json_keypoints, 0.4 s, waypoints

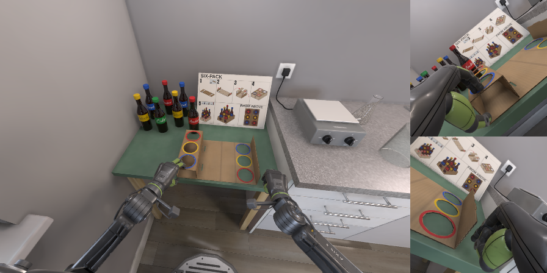R 457 -210 37, 52 0 -85, 85 -7 52, 0, tips 21 43 80, 18 45 123, 6 43 75, -10 40 66, -22 39 60. L 429 152 68, 56 -15 -82, -79 22 -58, 45, tips 15 -17 124, 24 -75 125, 6 -78 126, -10 -40 66, -21 -39 60. Base. Head 6 45. Camera 98 8 627, 71 8 -70, 11 -99 0
{"right": {"points": [394.7, -209.5, 140.1, 448.5, -209.0, 32.3, 465.5, -210.4, 42.7], "thumb": [20.9, 43.5, 80.5], "index": [17.9, 44.6, 123.3], "middle": [5.8, 43.4, 74.8], "ring": [-10.1, 40.1, 66.4], "little": [-22.4, 38.6, 59.7]}, "left": {"points": [362.5, 170.5, 166.1, 403.7, 159.3, 49.4, 454.6, 145.1, 86.6], "thumb": [15.2, -17.1, 124.0], "index": [23.5, -75.4, 125.2], "middle": [6.1, -78.1, 125.8], "ring": [-10.0, -40.3, 65.9], "little": [-21.4, -39.0, 59.9]}, "base": [0.0, 0.0, 0.000], "head": [0.106, 0.784]}

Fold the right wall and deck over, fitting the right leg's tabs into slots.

{"right": {"points": [396.0, -209.4, 135.8, 449.6, -208.9, 28.0, 466.7, -210.3, 38.3], "thumb": [21.6, 44.5, 80.2], "index": [17.6, 46.6, 123.5], "middle": [5.7, 43.1, 75.4], "ring": [-10.1, 40.1, 66.3], "little": [-22.4, 38.4, 59.3]}, "left": {"points": [365.6, 169.8, 156.9, 408.6, 157.4, 42.9, 448.4, 146.4, 69.7], "thumb": [14.6, -17.8, 124.8], "index": [23.6, -75.1, 125.9], "middle": [6.1, -68.6, 124.8], "little": [-21.1, -39.1, 60.0]}, "base": [-0.1, 0.0, 0.000]}
